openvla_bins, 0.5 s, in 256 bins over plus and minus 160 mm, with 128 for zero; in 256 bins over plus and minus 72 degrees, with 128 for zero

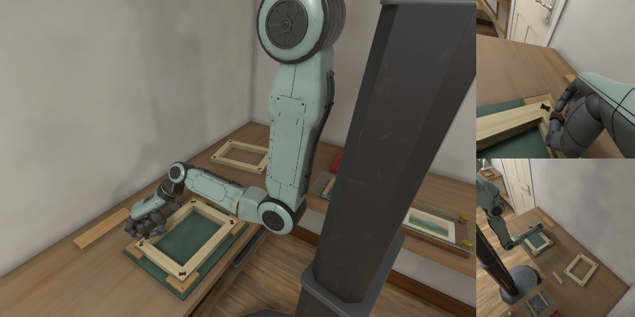R -308 265 858, -6 92 38, -99 -1 -13, 7, tips 22 38 129, 24 75 130, 8 53 89, -13 48 79. Base. Camera 720, 1 -84 -54

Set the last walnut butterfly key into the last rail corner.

128 127 128 128 128 128 2 128 131 128 128 124 128 128 128 128 128 128 129 128 128 128
